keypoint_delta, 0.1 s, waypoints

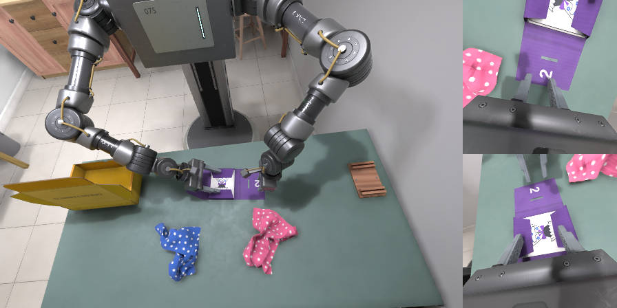R -145 782 298, 75 66 -2, -3 1 -100, 71. L 23 776 278, -22 97 0, 3 0 100, 33. Camera 813, -10 88 46, 99 11 0

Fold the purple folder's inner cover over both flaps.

R500503501498503504498502495 L510503509541506500541506500
